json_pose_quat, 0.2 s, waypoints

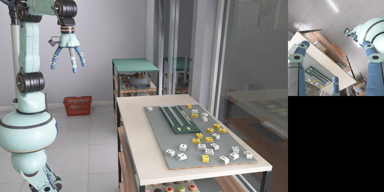R 148 -354 426, 0 0 -100, 0 100 0, 142, tips 0 -82 147, 71 41 147, -71 41 147. Base. Camera -88 -1518 658, 45 84 -31, 88 -47 1
{"arm": {"position": [0.148, -0.354, 0.426], "rotation": [0.001, 0.000, 1.000, -0.001], "gripper": 0.142, "thumb": [0.000, -0.082, 0.147], "index": [0.071, 0.041, 0.147], "middle": [-0.071, 0.041, 0.147]}, "base": [0.000, 0.000, 0.000]}

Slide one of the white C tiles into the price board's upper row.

{"arm": {"position": [0.150, -0.355, 0.426], "rotation": [0.001, 0.000, 1.000, 0.000]}, "base": [0.010, -0.014, -0.014]}
